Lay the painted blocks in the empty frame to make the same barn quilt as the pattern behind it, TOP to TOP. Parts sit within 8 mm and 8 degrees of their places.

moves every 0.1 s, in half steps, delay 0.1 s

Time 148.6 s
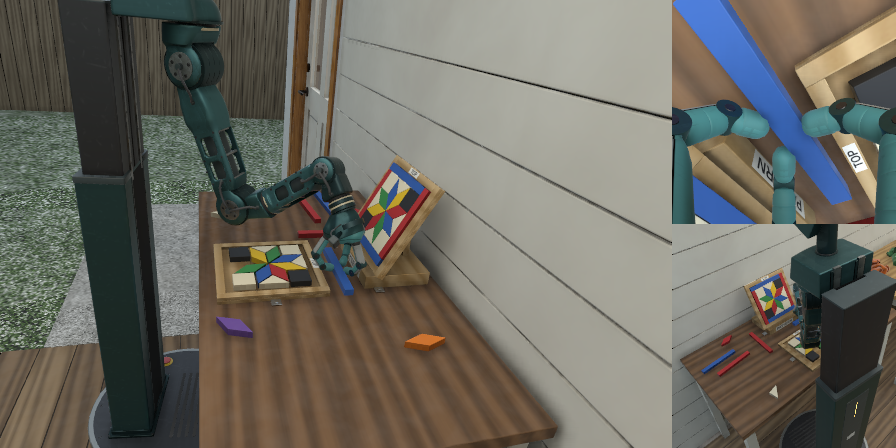C525 R513639487501600500431501572027t500479635i521512636m483510635e447615517

R438516589
R445522577
R461520556502498501500
R476514534
R489506515
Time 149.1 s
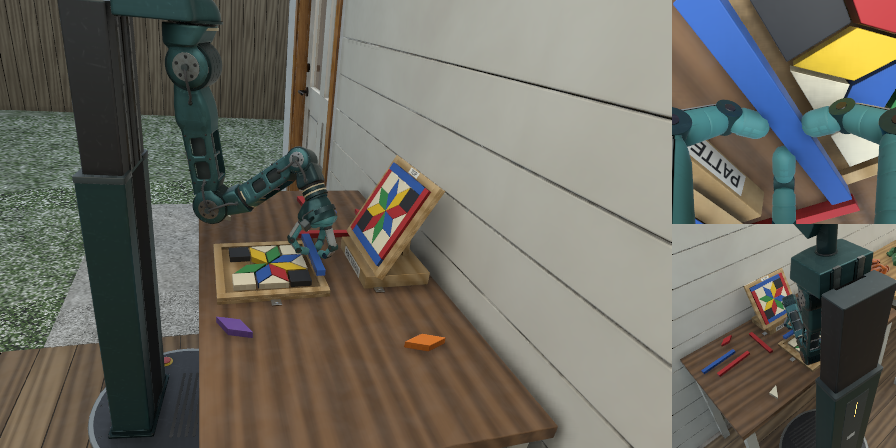C525 R499642508502600500431501573027t500479635i521512636m483510635e429619525

R497502505
hold
hold
R500516500501498498500
R500530500500498496500
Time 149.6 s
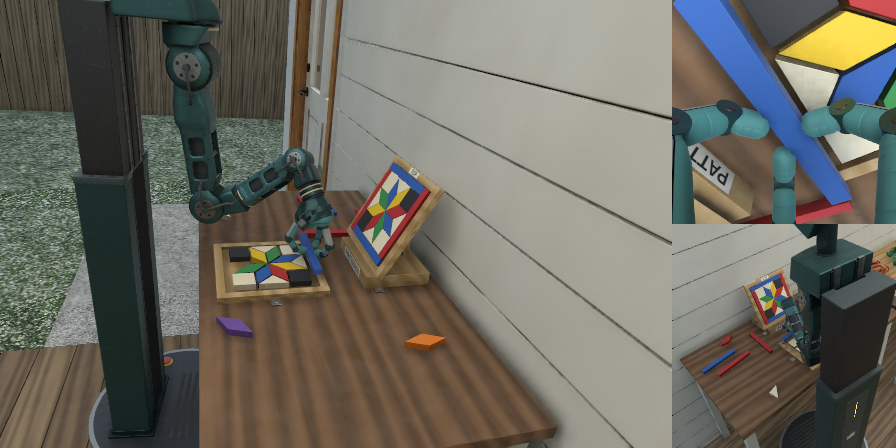C525 R497643510502600500431501572027t500479635i521512636m483510635e428620525

R495524497
R491510495
R491502492
R491500492499500502500
R495502497496500511500
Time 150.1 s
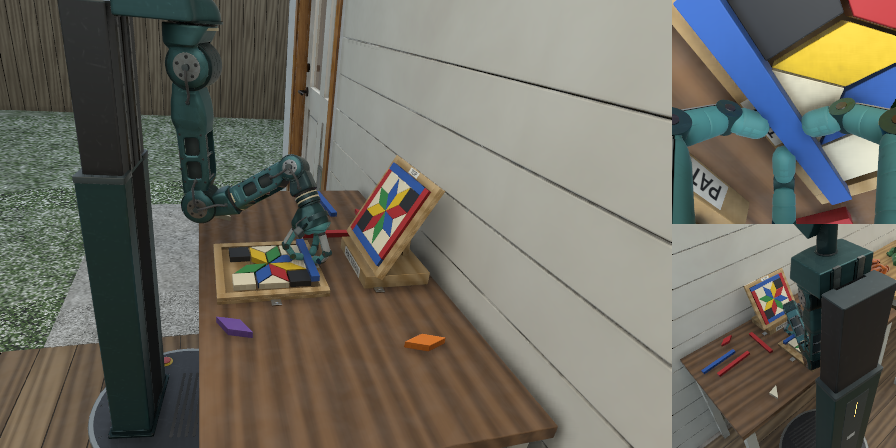C525 R496647509503600500431502572027t500479635i521512636m483510635e423620525

R500504500494500522500
R504506500494500527500
R504504500492500526500
R502502504495500518500t500500499i496498498m501499499
R501500505t500496501i500500499m497502501
